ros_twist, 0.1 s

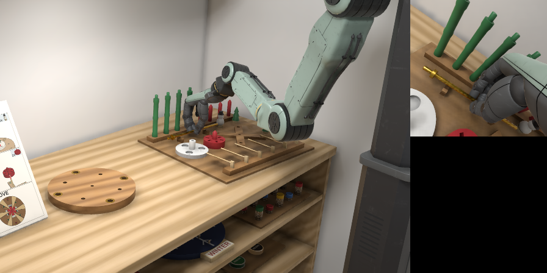R 711 -166 41, 8 0 -100, 100 3 8, 3, tips 20 46 148, 31 68 150, 9 67 149, -14 49 73. Base. Camera -594 1101 726, 66 -66 -36, -69 -72 7

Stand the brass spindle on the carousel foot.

twist: {linear: {x: -0.001, y: 0.000, z: 0.044}, angular: {x: 0.00, y: 0.00, z: 0.00}}
gripper: {position: 0.000}
thumb: {thumb_x: 0.000, thumb_y: 0.000, thumb_z: 0.000}
index: {index_x: 0.000, index_y: 0.000, index_z: 0.000}
middle: {middle_x: 0.000, middle_y: 0.000, middle_z: 0.000}
ring: {ring_x: 0.000, ring_y: 0.007, ring_z: -0.015}
cmd_vel: {linear: {x: 0.000, y: 0.000}, angular: {z: 0.00}}
